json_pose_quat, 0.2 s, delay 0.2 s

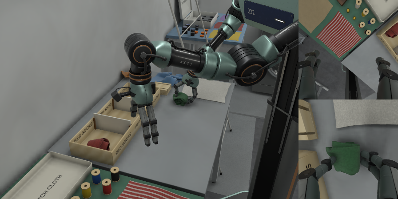R 177 -443 32, 23 -21 -95, -70 65 -31, 57, tips 0 -37 145, 12 37 146, -12 37 146. L 613 96 312, 0 0 -100, 0 -100 0, 126, tips 0 75 145, 12 -74 147, -12 -74 147. Base. Camera 850 755 800, -32 -81 -50, -93 38 -1
{"right": {"position": [0.177, -0.443, 0.032], "rotation": [0.064, -0.396, 0.905, -0.144], "gripper": 0.057, "thumb": [0.000, -0.037, 0.145], "index": [0.012, 0.037, 0.146], "middle": [-0.012, 0.037, 0.146]}, "left": {"position": [0.613, 0.096, 0.312], "rotation": [0.001, -1.000, 0.000, 0.001], "gripper": 0.126, "thumb": [0.000, 0.075, 0.145], "index": [0.012, -0.074, 0.147], "middle": [-0.012, -0.074, 0.147]}, "base": [0.000, 0.000, 0.000]}

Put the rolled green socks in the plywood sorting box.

{"right": {"position": [0.179, -0.445, 0.032], "rotation": [0.074, -0.394, 0.900, -0.169], "gripper": 0.048, "thumb": [0.000, -0.031, 0.145], "index": [0.012, 0.032, 0.146], "middle": [-0.012, 0.032, 0.146]}, "left": {"position": [0.613, 0.096, 0.313], "rotation": [0.000, -1.000, 0.000, 0.002]}}
